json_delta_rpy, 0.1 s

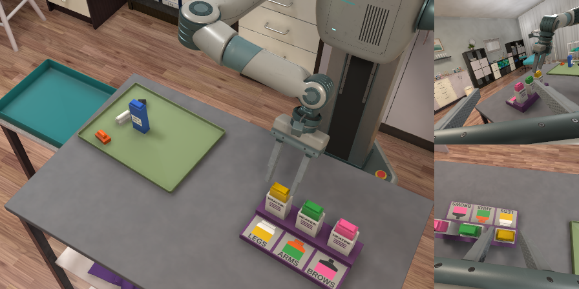R 642 34 163, 43 -3 -90, -6 -100 0, 60. L 488 422 248, 75 -66 -7, -66 -74 -12, 128. Base. Camera 1344 289 1243, -53 -33 -78, -53 85 -1

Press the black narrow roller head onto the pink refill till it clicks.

{"right": {"position": {"x": -4.0, "y": -18.5, "z": 11.5}, "rotation": {"roll": 0.0, "pitch": -0.5, "yaw": -1.5}}, "left": {"position": {"x": -0.2, "y": 0.4, "z": -0.1}}}
